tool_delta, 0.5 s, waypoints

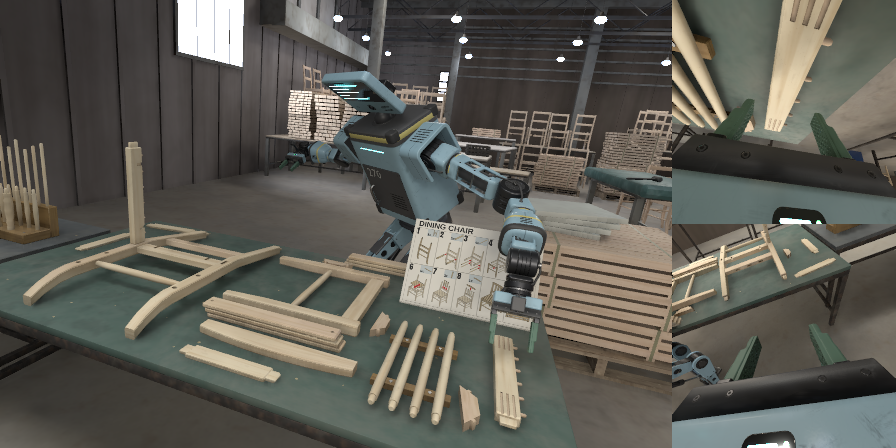R -256 319 2320, -43 49 -76, -87 0 50, 68. L 479 515 905, -16 88 -45, 94 0 -34, 80. Base. Camera 1182, 2 26 97, 100 -8 0

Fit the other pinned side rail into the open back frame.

R500500500500500500500 L516496573501501501500 B500500500
